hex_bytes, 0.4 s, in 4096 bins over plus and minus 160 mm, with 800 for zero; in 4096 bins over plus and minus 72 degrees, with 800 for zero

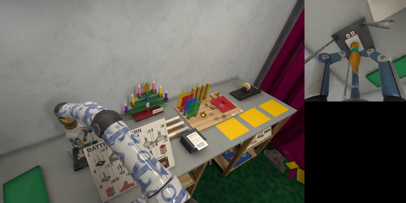R -401 722 492, 0 100 0, -52 0 -86, 34, tips 0 -25 146, 21 13 147, -22 13 146. Base. Camera 858, 0 65 76, 100 0 0

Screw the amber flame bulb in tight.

7FB7F47FF7F97FC2E8C25800800800800800800800800800800800800
